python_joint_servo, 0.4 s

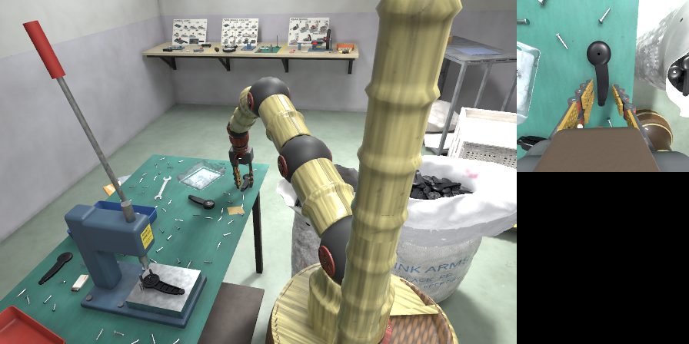R joints 37 70 -10 68 -5 45 35, 667 -500 743, 4 -11 -99, -93 -37 0, 40. Torso joints 165. Base. Camera -67 433 1532, 49 -69 -53, -83 -56 -4
arm.servo_j([0.644, 1.225, -0.179, 1.194, -0.091, 0.793, 0.606])
arm.gripper.move(0.040)
torso.move(0.165)
base.move(0.000, 0.000, 0.000)

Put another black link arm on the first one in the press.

arm.servo_j([0.644, 1.225, -0.178, 1.195, -0.092, 0.791, 0.607])
arm.gripper.move(0.000)
